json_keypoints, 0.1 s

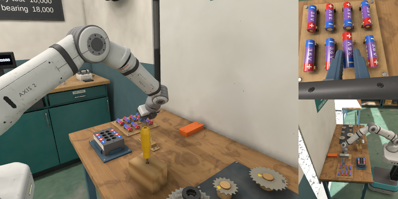R 646 388 57, -10 67 -73, 99 17 2, 17. Camera 320 -433 446, 39 87 -31, 91 -42 -3
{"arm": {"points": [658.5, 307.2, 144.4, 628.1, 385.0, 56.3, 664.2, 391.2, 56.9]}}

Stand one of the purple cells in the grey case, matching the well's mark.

{"arm": {"points": [628.8, 310.0, 184.8, 612.1, 371.5, 82.6, 631.9, 375.5, 83.8]}}
